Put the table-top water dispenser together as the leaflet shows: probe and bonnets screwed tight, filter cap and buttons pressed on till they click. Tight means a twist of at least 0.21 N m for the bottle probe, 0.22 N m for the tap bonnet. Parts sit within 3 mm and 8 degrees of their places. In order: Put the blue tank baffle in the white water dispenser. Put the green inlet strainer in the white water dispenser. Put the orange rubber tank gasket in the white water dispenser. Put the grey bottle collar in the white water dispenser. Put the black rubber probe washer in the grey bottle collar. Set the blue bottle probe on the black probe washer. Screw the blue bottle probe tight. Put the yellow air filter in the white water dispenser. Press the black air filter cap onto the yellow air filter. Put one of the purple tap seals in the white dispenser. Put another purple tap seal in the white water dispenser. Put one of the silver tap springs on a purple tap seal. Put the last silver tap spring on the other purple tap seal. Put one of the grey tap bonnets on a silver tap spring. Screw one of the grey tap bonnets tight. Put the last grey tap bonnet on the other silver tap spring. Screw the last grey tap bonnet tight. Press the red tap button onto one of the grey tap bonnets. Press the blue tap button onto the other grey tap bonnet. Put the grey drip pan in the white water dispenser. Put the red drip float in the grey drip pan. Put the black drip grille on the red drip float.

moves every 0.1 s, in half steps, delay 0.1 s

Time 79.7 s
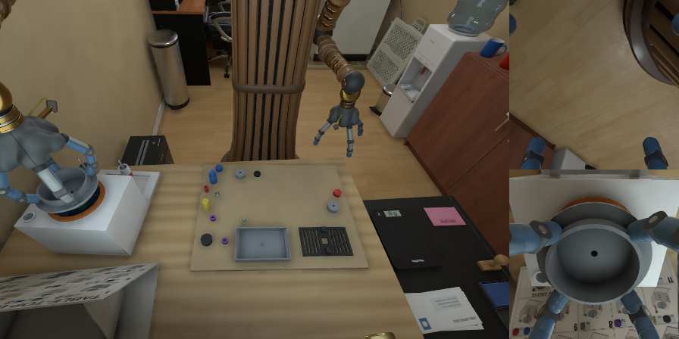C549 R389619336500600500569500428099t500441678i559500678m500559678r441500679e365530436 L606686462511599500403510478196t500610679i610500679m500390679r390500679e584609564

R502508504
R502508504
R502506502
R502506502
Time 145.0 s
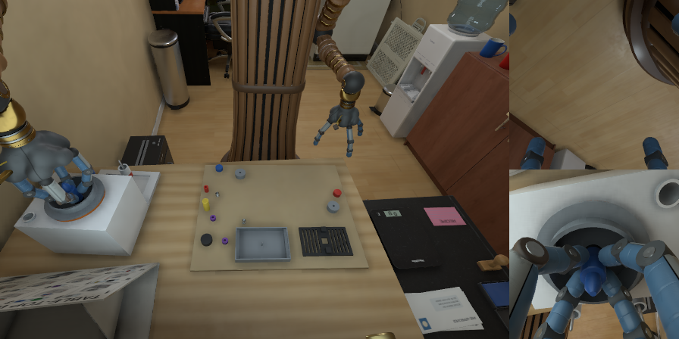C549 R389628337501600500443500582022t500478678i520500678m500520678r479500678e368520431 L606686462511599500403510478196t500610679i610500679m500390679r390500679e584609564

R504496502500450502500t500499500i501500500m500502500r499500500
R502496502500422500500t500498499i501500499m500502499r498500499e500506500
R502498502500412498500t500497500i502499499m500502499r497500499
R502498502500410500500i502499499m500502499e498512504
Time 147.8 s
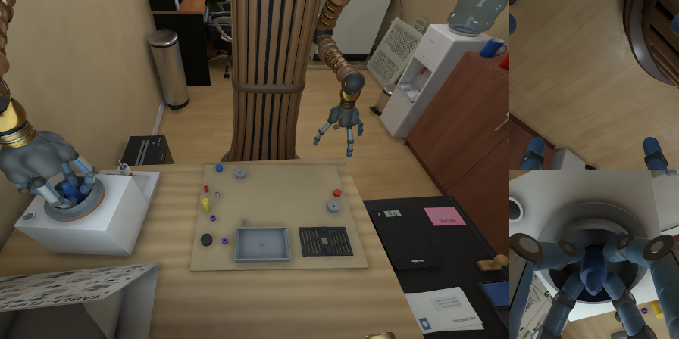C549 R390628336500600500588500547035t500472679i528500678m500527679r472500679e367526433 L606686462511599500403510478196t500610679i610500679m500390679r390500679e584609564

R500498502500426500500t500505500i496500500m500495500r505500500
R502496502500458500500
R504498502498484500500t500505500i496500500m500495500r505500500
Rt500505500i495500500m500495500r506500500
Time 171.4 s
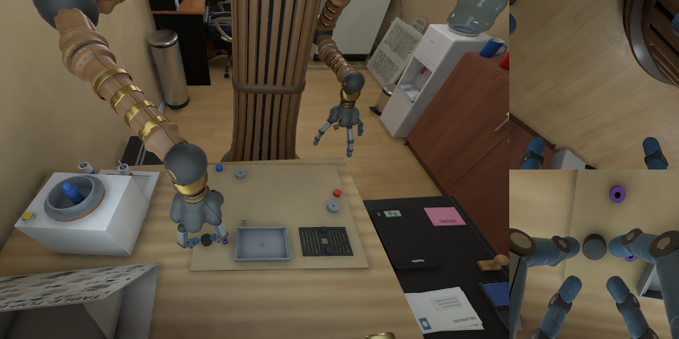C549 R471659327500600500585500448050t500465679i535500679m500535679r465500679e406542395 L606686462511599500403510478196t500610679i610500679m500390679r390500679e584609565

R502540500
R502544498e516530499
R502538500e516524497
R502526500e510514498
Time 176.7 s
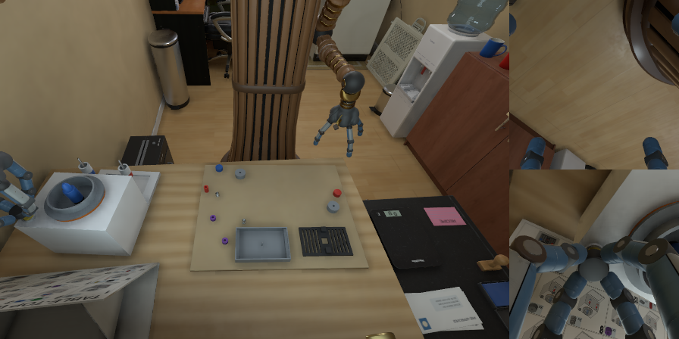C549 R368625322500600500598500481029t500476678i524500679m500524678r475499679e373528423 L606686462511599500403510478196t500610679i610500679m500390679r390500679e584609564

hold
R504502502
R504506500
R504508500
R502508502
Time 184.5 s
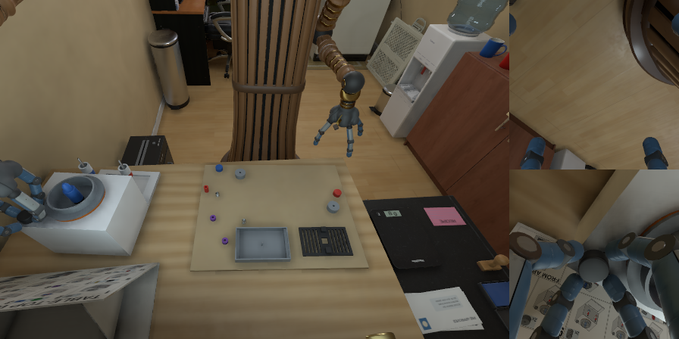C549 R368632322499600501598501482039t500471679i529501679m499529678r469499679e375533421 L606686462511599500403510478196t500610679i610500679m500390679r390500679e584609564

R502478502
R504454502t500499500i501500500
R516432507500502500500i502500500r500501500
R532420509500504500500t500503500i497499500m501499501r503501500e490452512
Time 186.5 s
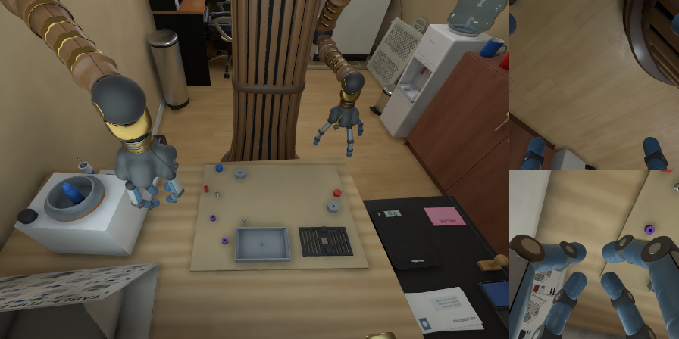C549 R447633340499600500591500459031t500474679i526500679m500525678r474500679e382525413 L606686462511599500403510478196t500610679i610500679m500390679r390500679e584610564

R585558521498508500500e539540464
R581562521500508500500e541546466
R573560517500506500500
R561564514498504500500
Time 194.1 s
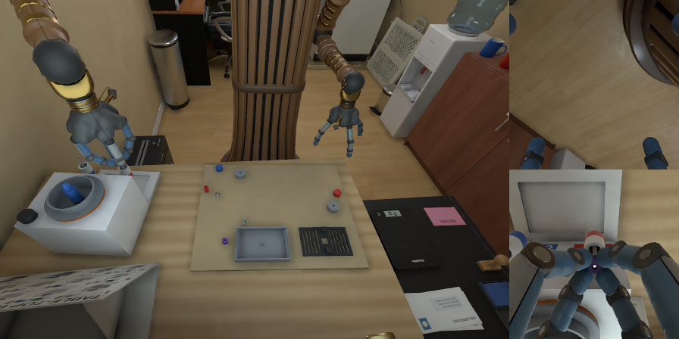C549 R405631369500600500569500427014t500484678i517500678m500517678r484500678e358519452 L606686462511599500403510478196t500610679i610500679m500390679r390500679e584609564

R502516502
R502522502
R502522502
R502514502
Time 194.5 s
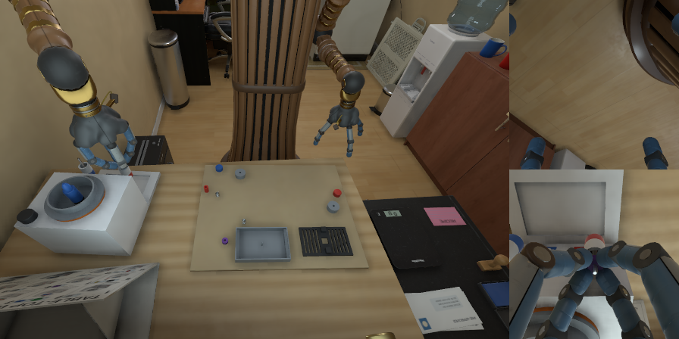C549 R405635369500600500569500427014t500484678i517500678m500517678r484500678e358521451 L606686462511599500403510478196t500610679i610500679m500390679r390500679e584609564

R502504502
hold
hold
Rt500505497i492500496m500493496r508500495
Rt500502499i496500498m500497498r504500498
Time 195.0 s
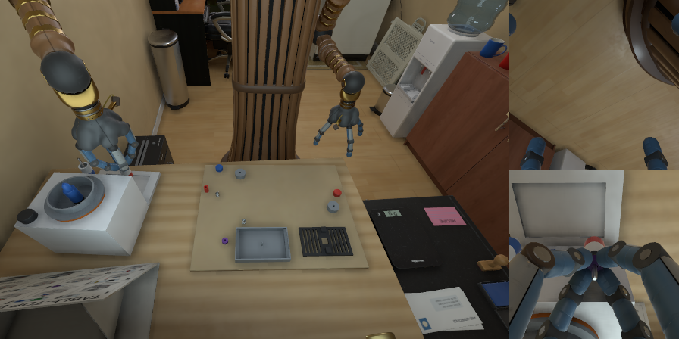C549 R405636369500600500569500427014t500484678i517500678m500517678r484500678e358523451 L606686462511599500403510478196t500610679i610500679m500390679r390500679e584609564

Rt500499500i501500500m500501500r499500500
hold
Rt500498500i502500500m500502500r498500500
Rt500498500i502500500m500502500r498500500
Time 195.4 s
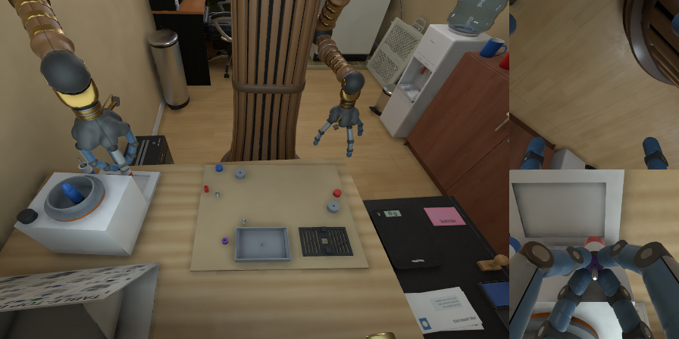C549 R405636369500600500569500427017t500482679i519500678m500518678r483499679e358523451 L606686462511599500403510478196t500610679i610500679m500390679r390500679e584609564

Rt500498500i502500500m500502500
Rt500498500r497500500
Rt500498500m500501500
Rm500501500
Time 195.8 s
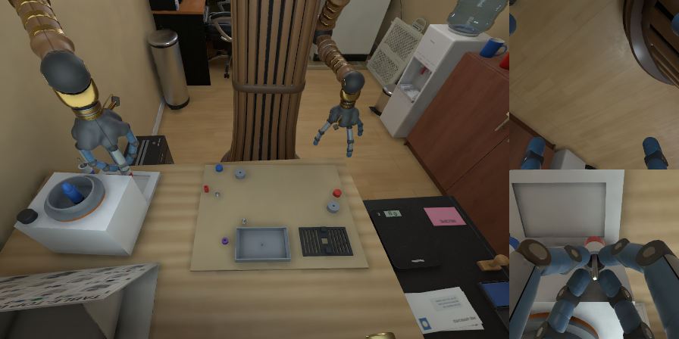C549 R405636369500600500569500427021t500479679i521500678m500520678r480499678e358523451 L606686462511599500403510478196t500610679i610500679m500390679r390500679e584609564

Ri501500500
Rr499501500
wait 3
Rm500501500
hold
R504496504
hold
hold
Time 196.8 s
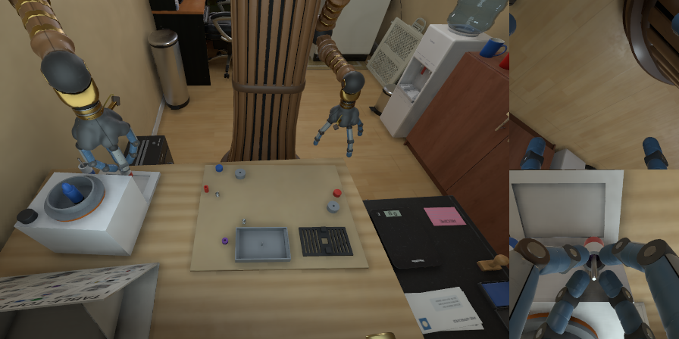C549 R405636369500600500569500427023t500479679i522500678m500522678r479500678e358523451 L606686462511599500403510478196t500610679i610500679m500390679r390500679e584609564

R500478502
R502456500
R514440495e504462494
R533436487e509460482
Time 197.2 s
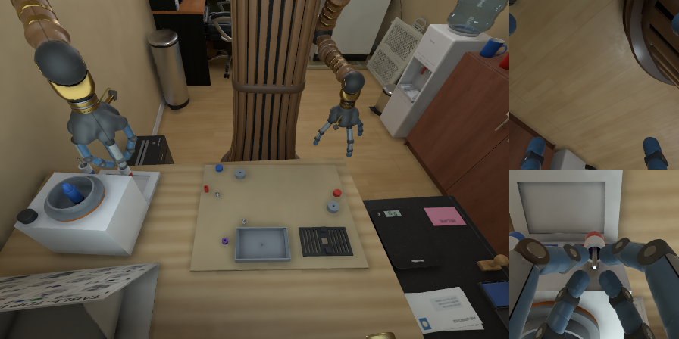C549 R406630369500600500569500427024t500479679i522500678m500522678r479500678e358520452 L606686462511599500403510478196t500610679i610500679m500390679r390500679e584609564

R559458472500498500500e518482457
R580488459500496500500e531504427
R590512454502496500500e537518415
R590522454e539526420
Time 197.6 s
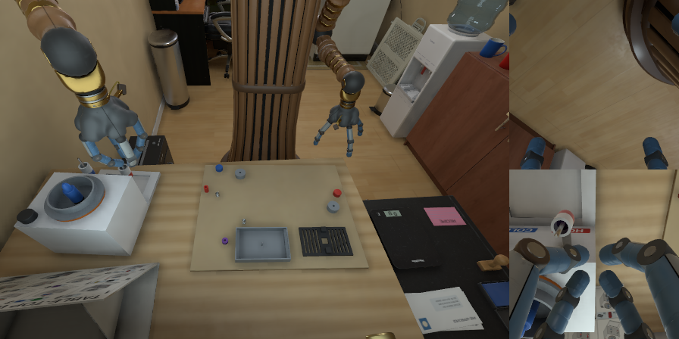C549 R419623361500600500570500429024t500479679i522500678m500522678r479500678e362515443 L606686462511599500403510478196t500610679i610500679m500390679r390500679e584610564

R590528458500498500500e543530422
R588530459498496500500e549532422
R586530457
R586536459498498500500
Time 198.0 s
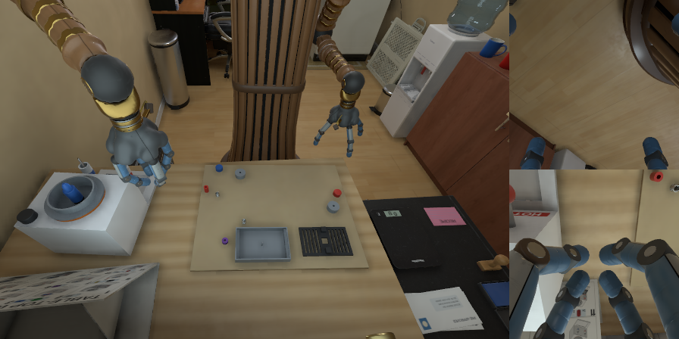C549 R439630351500600501572500430024t500479679i522500678m500522678r479500678e372521424 L606686462511599500403510478196t500610679i610500679m500390679r390500679e584609564

R586538457498496500500e559538432
R584540457e565536433
R584540459498498500500e567534437
R584542461498496500500
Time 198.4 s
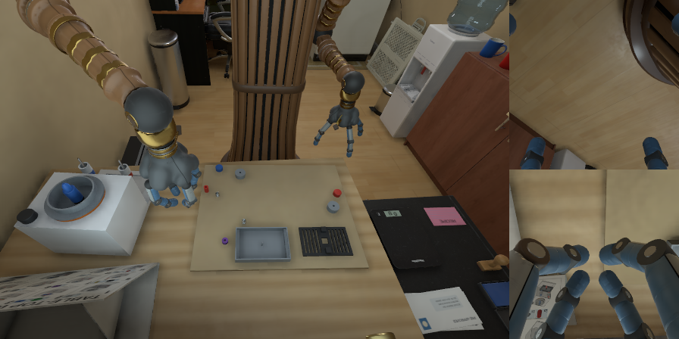C549 R457640341500600501573501431024t500479679i522500678m500522678r479500678e386530409 L606686462511599500403510478196t500610679i610500679m500390679r390500679e584609564

R582542459
R580544461498498500500
R576546463498498500500e574536457
R567546467498498500500e572532463
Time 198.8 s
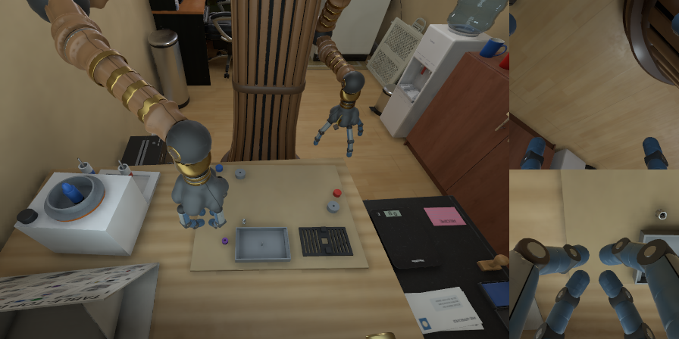C549 R475650332500600501574501433024t500479679i522500678m500522678r479500678e401539397 L606686462511599500403510478196t500610679i610500679m500390679r390500679e584610565

R549540476
R533532487
R514514495
R504502500
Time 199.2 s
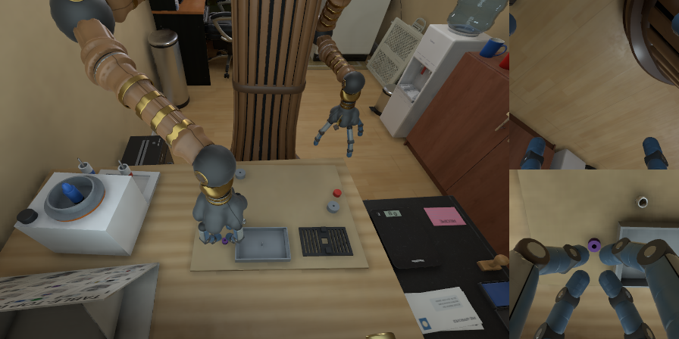C549 R485658327500600501575501434024t500479679i522500678m500522678r479500678e414546391 L606686462511599500403510478196t500610679i610500679m500390679r390500679e584609565

R500498502
hold
hold
hold
R500508502
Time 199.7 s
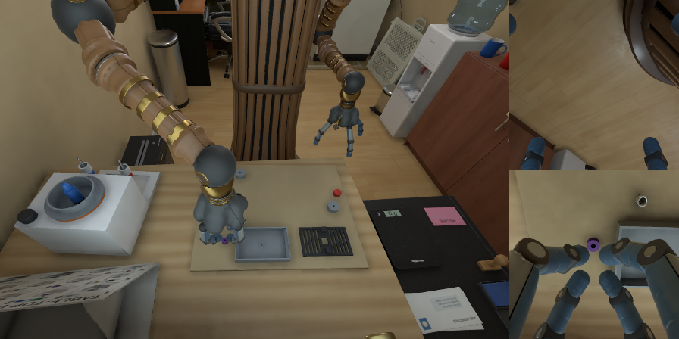C549 R485658327500600500575500434024t500479679i522500678m500522678r479500678e415546391 L606686462511599500403510478196t500610679i610500679m500390679r390500679e584609565

R500520502
R500530502
R500536500
R500538502e514522499
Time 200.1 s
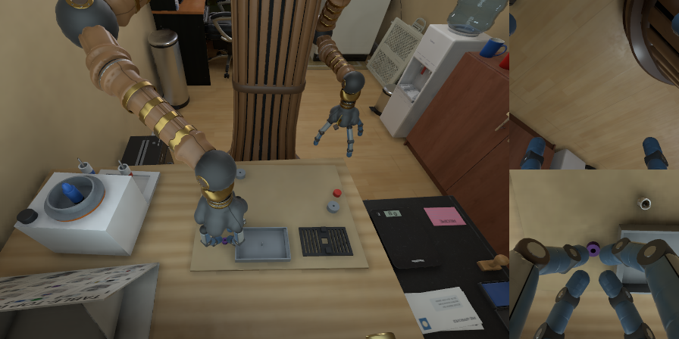C549 R485663327500600500575500434024t500479679i522500678m500522678r479500678e416549391 L606686462511599500403510478196t500610679i610500679m500390679r390500679e584609565

R500536502e514518499
R500528502
R500520502
R500510502m500500501
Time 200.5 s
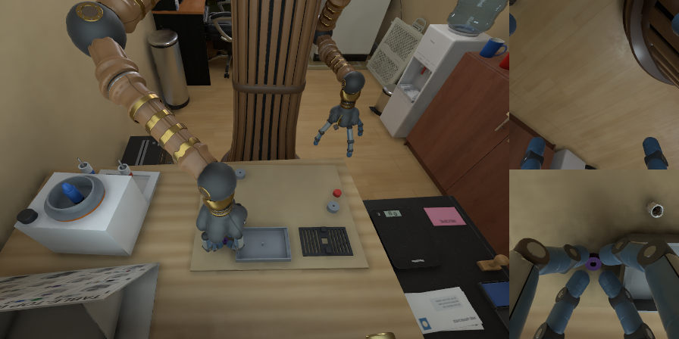C549 R485671326500600500575500434023t500479679i522500678m500521678r479500678e418553391 L606686462511599500403510478196t500610679i610500679m500390679r390500679e584609565

hold
Rt500499501i500500501
Rt500502501i498500501m500498501r501500501
Rt500504500i496500500m500496500r504500500
Rt500505500i495500500m500495500r504500500
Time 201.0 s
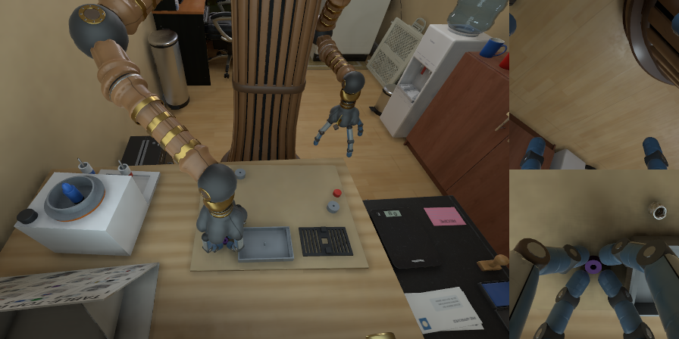C549 R485672326500600500575500434022t500479679i521500679m500521679r479500679e418554391 L606686462510599500403510478196t500610679i610500679m500390679r390500679e584609564

Rt500506500i494500500m500494500r505500500
Ri495500500r505500500
Rt500499500i497500500m500501500r501500500
Rt500504497i495500497m500495497r505500497
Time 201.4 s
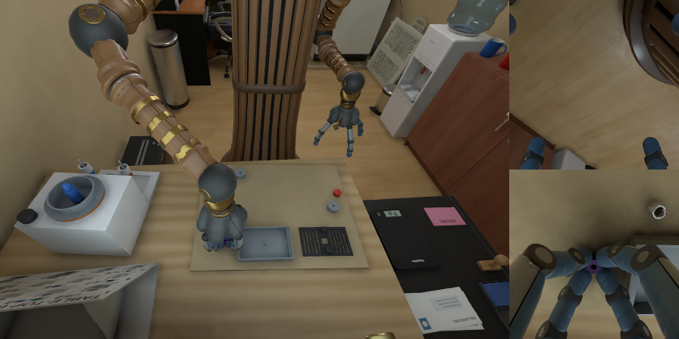C549 R485671326500600500575500434014t500483680i517500680m500517680r482500680e418554391 L606686462510599500403510478196t500610679i610500679m500390679r390500679e584609564

Rt500507495i491500494m500490494r509500494
Rt500509496i490500494m500488494r511500494
Rt500508496
hold
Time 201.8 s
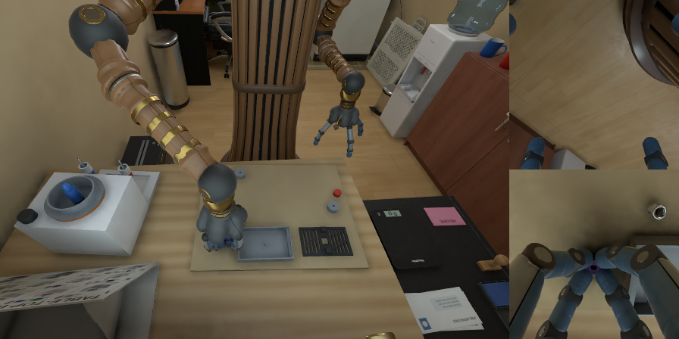C549 R485672326500600500575500434012t500484679i516500679m500516679r483500678e418554391 L606686462511599500403510478196t500610679i610500679m500390679r390500679e584609564

R500500502
R500488502
R498470504
R488444508
R478426511e464452507
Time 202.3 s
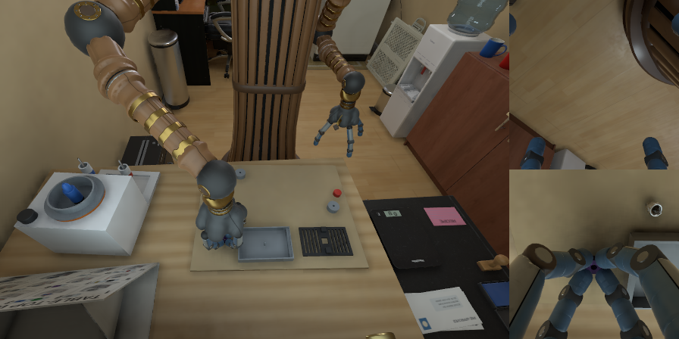C549 R485667327500600500575500434012t500484679i516500679m500516679r483500678e417553391 L606686462510599500403510478196t500610679i610500679m500390679r390500679e584609564

R459418516e449442514
R443418524500502500500e437446525
R429426529e431452535
R421434533502502500500e428452543
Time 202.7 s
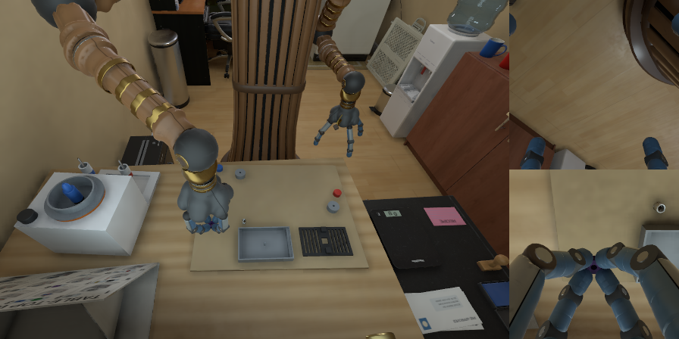C549 R474650331500600499574499433012t500484679i516500678m500516679r483500678e405541395 L606686462510599500403510478196t500610679i610500679m500390679r390500679e584609565

R414444537e430462549
R410450536502504500500e430464555
R408456538e436464555
R406460540502502500500e435468563
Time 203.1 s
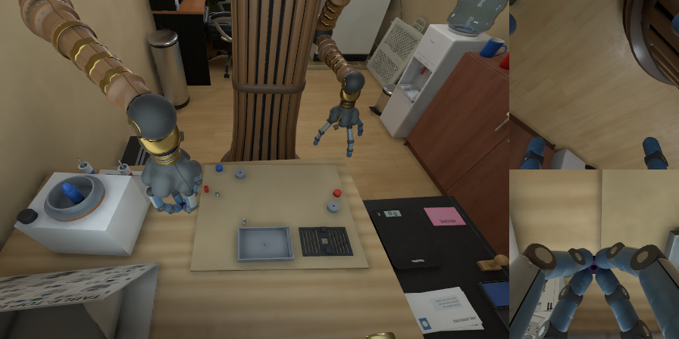C549 R455638338500600499573499431012t500484679i515500678m500516679r483500678e388531406 L606686462510599500403510478196t500610679i610500679m500390679r390500679e584609564

R406462538502502500500e439468566
R406468538502502500500e445472568
R404470538502502500500e449478568
R404472540e453476570
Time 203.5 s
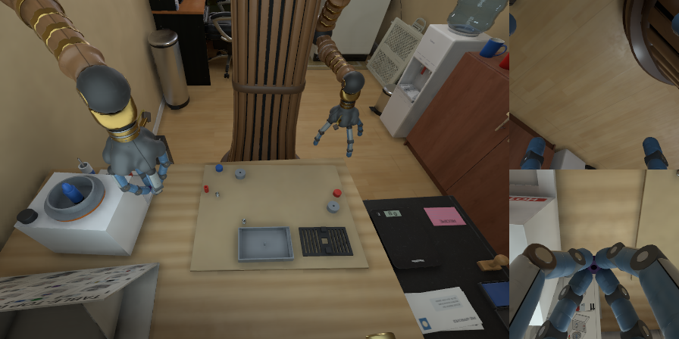C549 R433630347500600499572499430012t500484679i515500678m500516679r483500678e374524422 L606686462511599500403510478196t500610679i610500679m500390679r390500679e584610564

R404478542502502502500e457478570
R404480542e461482570
R402480540500504500500e465482571
R402484540e469484571
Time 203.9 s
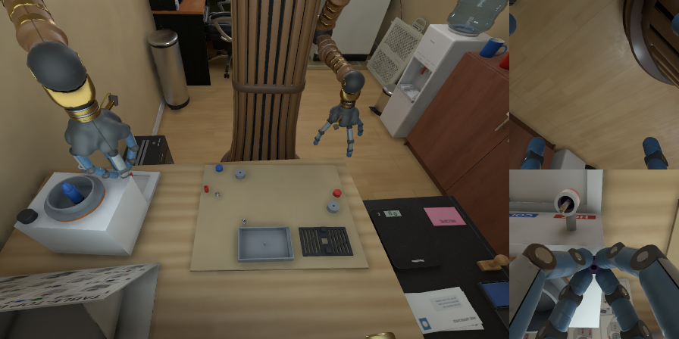C549 R411626356500600500571500429012t500484679i515500678m500516679r483500678e364519438 L606686462511599500403510478196t500610679i610500679m500390679r390500679e584609564

R402486540e473486569
R404490540502502502500e477488565
R408492538e482494557
R414498537500502500500e484500555
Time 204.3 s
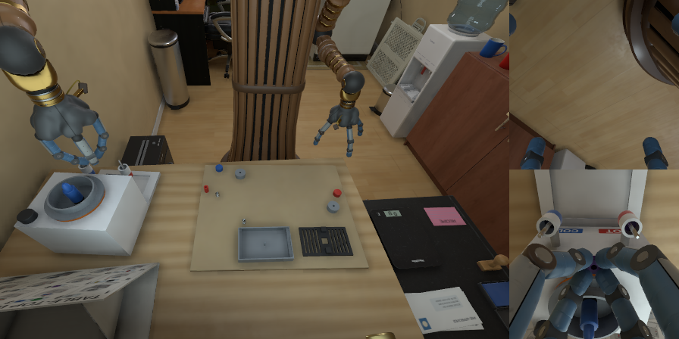C549 R389623364500600500570500428012t500484679i515500678m500516679r483500678e358515454 L606686462511599500403510478196t500610679i610500679m500390679r390500679e584610564

R433504529500502500500e488500544
R455508520
R480506511
R496500504
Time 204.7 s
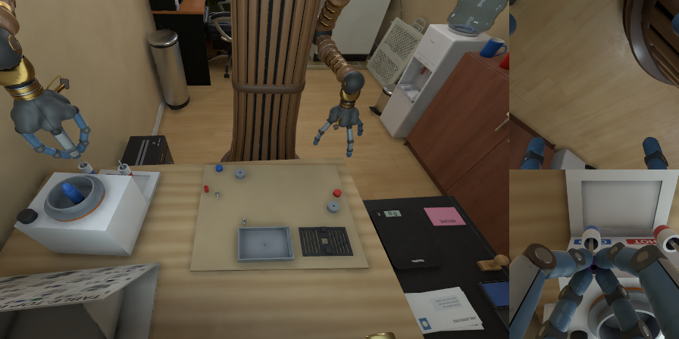C549 R376625370501600500569500427012t500484679i515500678m500516679r483500678e355516464 L606686462511599500403510478196t500610679i610500679m500390679r390500679e584610564

hold
hold
R502498502
R502502502
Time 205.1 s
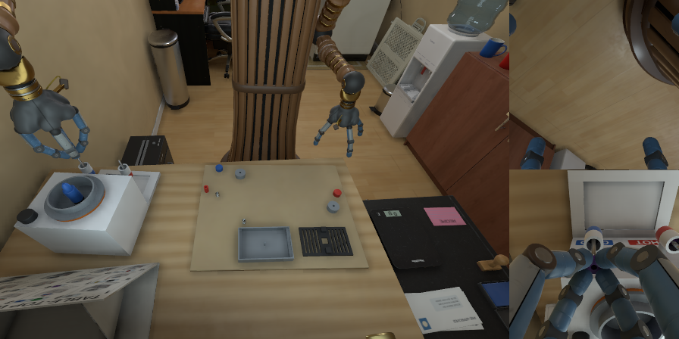C549 R376625370500600500569500428012t500484679i515500678m500516679r483500678e355516464 L606686462511599500403510478196t500610679i610500679m500390679r390500679e584610564

R502508500
R502510500
R502510502
R502508502
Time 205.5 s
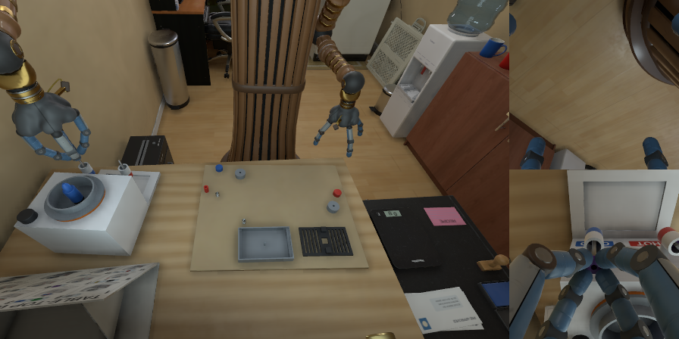C549 R375627369500600500569500427012t500484679i515500678m500516679r483500678e355517464 L606686462511599500403510478196t500610679i610500679m500390679r390500679e584610564

R502508502
R502508502
R502508502
R502508502
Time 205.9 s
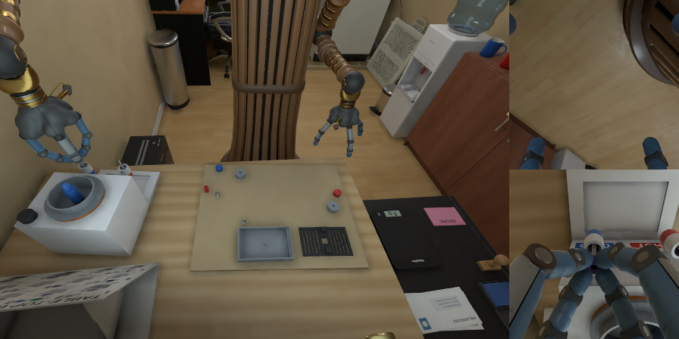C549 R375629369500600500569500427012t500484679i515500678m500516679r483500678e355519463 L606686462511599500403510478196t500610679i610500679m500390679r390500679e584610564

R504506502
hold
hold
R502508502
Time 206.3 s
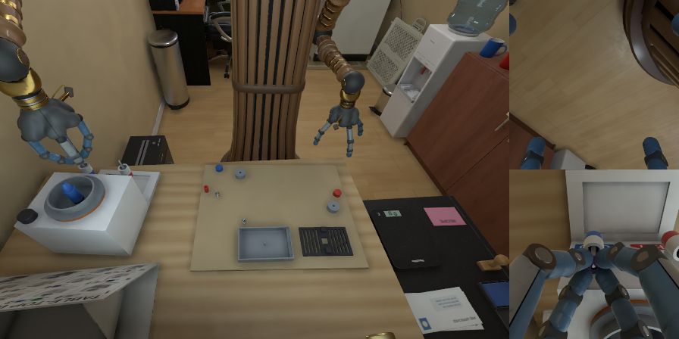C549 R376631369500600500569500427012t500484679i515500678m500516679r483500678e355520463 L606686462511599500403510478196t500610679i610500679m500390679r390500679e584610564

R502520502
R502524502
R502518502t500507496i491500495m500488493e500510498
R502508502e500502498
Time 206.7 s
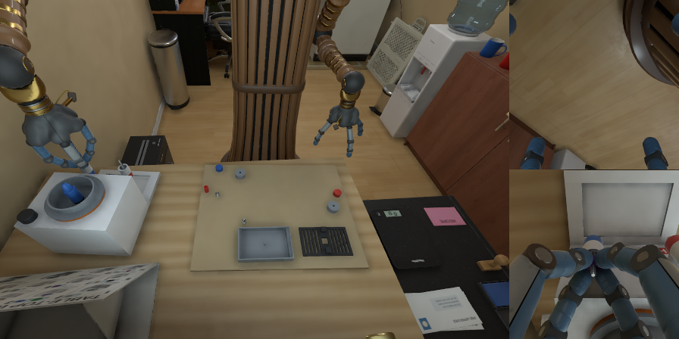C549 R376635370500600500569500428012t500484679i515500678m500516679r483500678e355523463 L606686462511599500403510478196t500610679i610500679m500390679r390500679e584610564

Re500500500
hold
hold
Rt500503498i496500497m500495497r505500497
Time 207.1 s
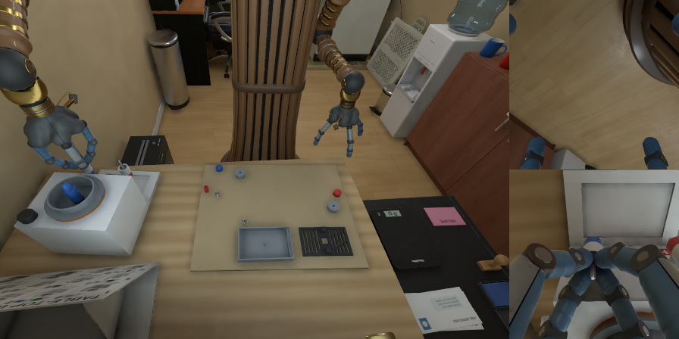C549 R376636369500600500569500428012t500484679i515500678m500516678r483500678e355523462 L606686462511599500403510478196t500610679i610500679m500390679r390500679e584609564

Rt500501500i499500500m500500501r501500500
Rt500499500i501500500m500501500r499500500
Rt500498500i502500500m500501500r498500500
Rt500498499i502500499m500502499r498500499
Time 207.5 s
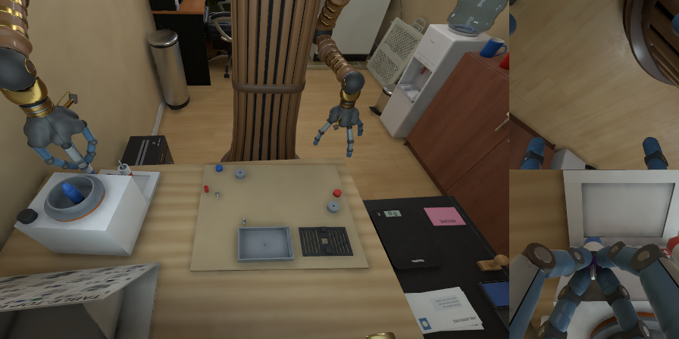C549 R376636369500600500569500428015t500483679i517500679m500517679r482500679e355523462 L606686462511599500403510478196t500610679i610500679m500390679r390500679e584609564

Rt500497500i503500500m500503500r497500500
Rt500497500i503500500m500503500r497500500
Ri503500500r498500500
Ri502500500m500502500r499500500
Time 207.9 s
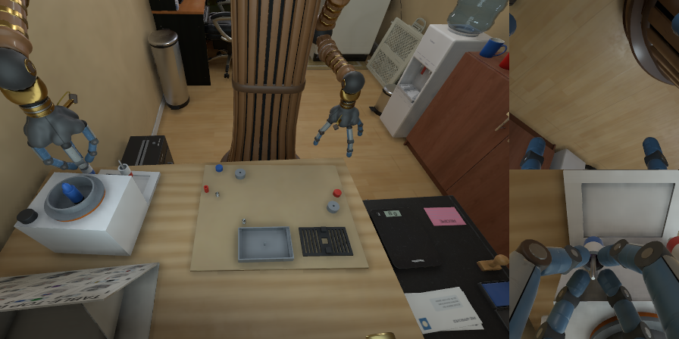C549 R376636370500600500569500428022t500479679i520500678m500520679r479500679e355523462 L606686462511599500403510478196t500610679i610500679m500390679r390500679e584609564

hold
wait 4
R502478502
R504454502
R516436503e500460506
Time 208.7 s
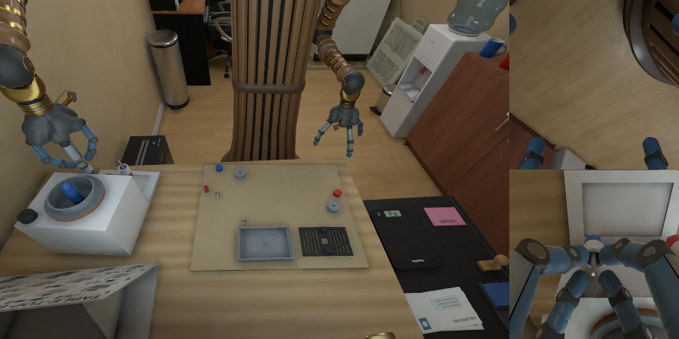C549 R376633370500600500569500427023t500479679i521500678m500522679r479500679e355522463 L606686462511599500403510478196t500610679i610500679m500390679r390500679e584609564

R534432501500502500500t500498500i503500500m500502500r498500500e504454496
R564450501500506500500e507470484
R592474500500508500500t500498500r498500500e507488476
R602494500500510500500e509496464
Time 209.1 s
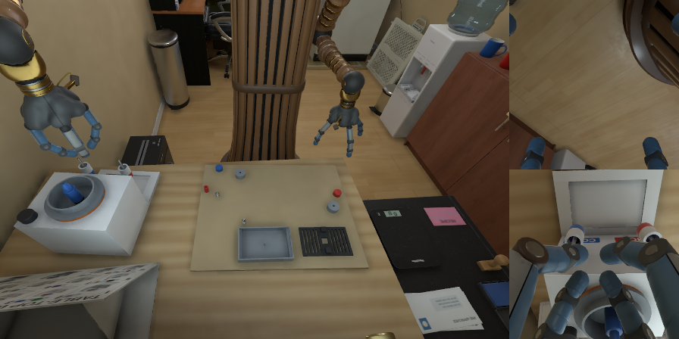C549 R386621369500600500567500425026t500477679i523500678m500523679r477500678e356514463 L606686462511599500403510478196t500610679i610500679m500390679r390500679e584610564

R602508500500510500500e514504453
R604514500500510498500e514510453
R604518502500510498500e516514449
R602522502500510498500e518522447
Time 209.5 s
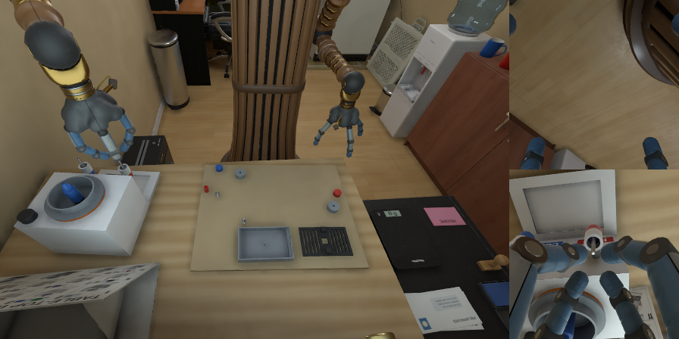C549 R409624369500600500560500420027t500476679i524500678m500523679r477500679e358514453 L606686462511599500403510478196t500610679i610500679m500390679r390500679e584610564

R600524500500510500500e522526441
R600528502500508500500e529530435
R600530502500508500500e531532435
R598532502500510498500e533540437
